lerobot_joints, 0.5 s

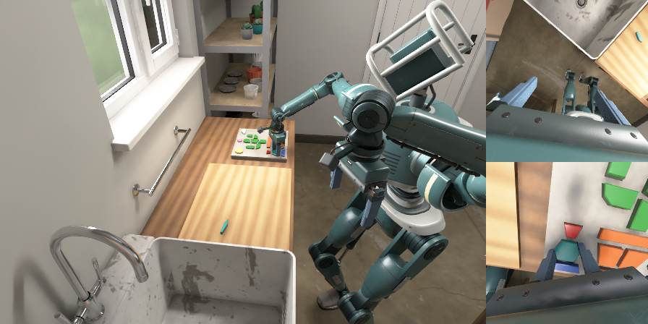R joints 99 110 -127 102 -100 64 -5, 225 -565 39, -1 0 -100, 1 -100 0, 43. L joints 149 48 -119 102 -50 100 -132, 381 240 451, 0 0 -100, 0 -100 0, 110. Torso joints 406. Base. Camera 713 625 887, -20 -79 -58, -96 27 -3
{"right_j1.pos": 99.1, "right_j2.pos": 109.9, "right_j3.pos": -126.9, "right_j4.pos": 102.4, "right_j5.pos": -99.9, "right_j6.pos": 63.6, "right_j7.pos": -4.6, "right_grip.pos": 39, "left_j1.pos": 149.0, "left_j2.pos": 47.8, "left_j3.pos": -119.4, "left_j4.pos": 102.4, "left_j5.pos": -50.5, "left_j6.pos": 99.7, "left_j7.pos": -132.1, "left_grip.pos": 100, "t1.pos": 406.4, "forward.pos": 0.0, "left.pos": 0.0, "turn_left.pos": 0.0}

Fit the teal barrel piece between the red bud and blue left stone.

{"right_j1.pos": 98.8, "right_j2.pos": 110.4, "right_j3.pos": -125.7, "right_j4.pos": 102.9, "right_j5.pos": -99.9, "right_j6.pos": 64.6, "right_j7.pos": -4.2, "right_grip.pos": 53, "left_j1.pos": 149.0, "left_j2.pos": 47.8, "left_j3.pos": -119.4, "left_j4.pos": 102.4, "left_j5.pos": -50.5, "left_j6.pos": 99.8, "left_j7.pos": -132.1, "left_grip.pos": 100, "t1.pos": 406.3, "forward.pos": 0.1, "left.pos": 0.2, "turn_left.pos": 0.0}
